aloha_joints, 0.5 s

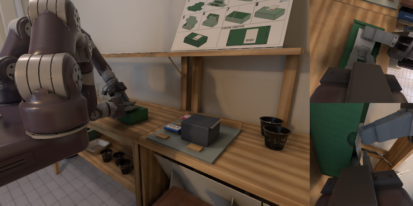R joints -50 34 66 67 57 -77 -128, 496 48 883, 99 -9 -10, 13 45 88, 13. L joints 8 30 38 77 54 49 -135, 501 114 878, 10 -61 -79, -99 -10 -5, 25. Torso joints 666. Base. Camera -79 -604 1134, 72 64 -27, 66 -75 -3
[0.141, 0.521, 0.656, 1.350, 0.943, 0.862, -2.359, 0.27, -0.873, 0.587, 1.152, 1.168, 0.996, -1.344, -2.243, 0.14, 0.666, 0.000, 0.000, 0.000]

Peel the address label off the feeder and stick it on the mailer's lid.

[0.139, 0.526, 0.660, 1.348, 0.945, 0.849, -2.364, 0.27, -0.821, 0.359, 1.104, 1.357, 1.116, -1.085, -2.289, 0.15, 0.665, 0.000, 0.000, 0.000]
